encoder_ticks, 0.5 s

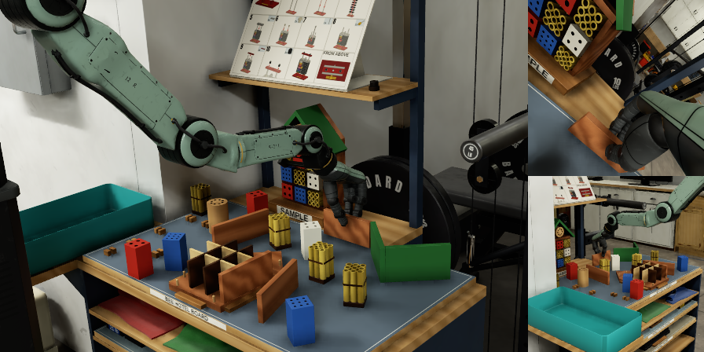R joints 0 35 49 -10 -46 0, 801 -18 784, 1 -18 -98, 100 3 0, 7, tips 20 41 148, 30 67 150, 8 67 150, -14 50 69. Torso joints 687. Base. Camera -470 -1147 1473, 63 71 -32, 73 -68 -6
2048,2444,2602,1934,1522,2043,7,20,41,148,30,67,150,8,67,150,-14,50,69,687,0,0,2048

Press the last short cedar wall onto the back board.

2053,2376,2864,2012,1332,1916,0,22,57,143,29,58,147,8,59,146,-14,52,68,687,0,0,2048
